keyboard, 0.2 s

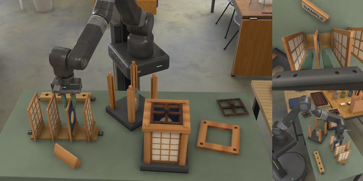R -285 850 1044, 0 100 0, -100 0 5, 25. Base. Camera 1013, -1 60 80, 100 2 0

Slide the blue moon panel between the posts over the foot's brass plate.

> f2 x25
